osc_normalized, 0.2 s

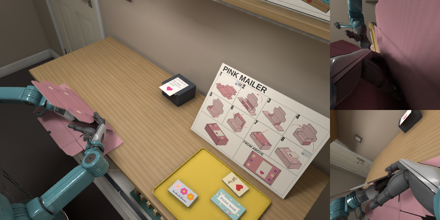R 470 -115 898, -13 99 4, 95 13 -28, 96, tips 15 -12 123, 22 105 124, 5 104 126. L 516 -31 835, 79 -2 -61, 0 100 -3, 96, tips 16 12 123, 22 -107 124, 4 -106 126. Base. Camera 240 -815 1630, 49 51 -71, 72 -69 0

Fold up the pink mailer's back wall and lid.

[-0.001, 0.004, -0.003, 0.001, -0.005, -0.008, -1.00, 0.000, 0.000, 0.000, 0.000, 0.000, 0.000, -0.006, 0.002, 0.002, 0.000, 0.000, 0.000, 0.000, 0.000, 0.000, -0.84, -0.010, -0.001, 0.001, 0.000, 0.000, 0.000, 0.000, 0.000, 0.000, 0.000, 0.000, 0.000]
